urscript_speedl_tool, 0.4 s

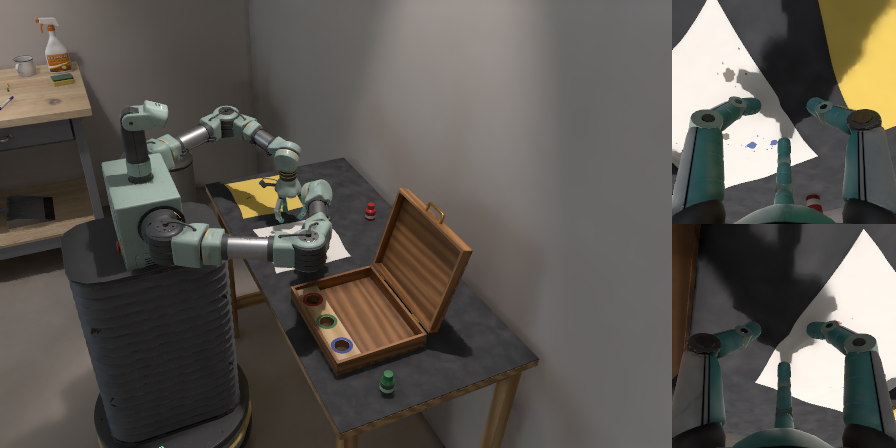R -33 1178 1536, 0 100 0, -39 0 92, 60, tips 0 -38 147, 33 19 147, -33 19 147. L -136 1178 1781, 0 100 0, -39 0 92, 60, tips 0 38 147, 33 -19 146, -33 -19 147. Base. Camera 1217, 1 56 83, 100 -3 0

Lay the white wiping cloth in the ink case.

speedl(in_tool([-0.002, 0.005, 0.043, 0.02, 0.01, 0.00]), a=5) # right
rq_move(147) # right
set_thumb([0.000, 0.000, 0.000]) # right
set_index([0.000, 0.000, 0.000]) # right
set_middle([0.000, 0.000, 0.000]) # right
speedl(in_tool([0.000, -0.004, 0.046, 0.00, 0.00, 0.00]), a=5) # left
rq_move(147) # left
set_thumb([0.000, 0.000, 0.000]) # left
set_index([0.000, 0.000, 0.000]) # left
set_middle([0.000, 0.000, 0.000]) # left
set_base([0.000, 0.000, 0.000])
